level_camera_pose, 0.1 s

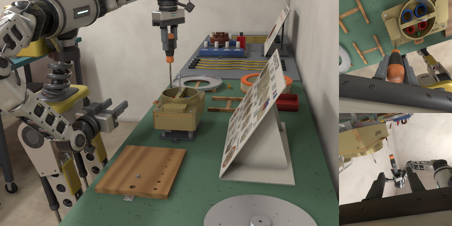R -174 378 1078, 47 -15 87, -88 1 47, 48. L -9 255 1315, 0 100 0, -72 0 -70, 29. Base. Camera 529, -1 36 93, 100 4 0
R457594520547485587412501547048 L498564579500600500428500430029 B500500500

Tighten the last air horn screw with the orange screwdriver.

L498562579500600500431500428014
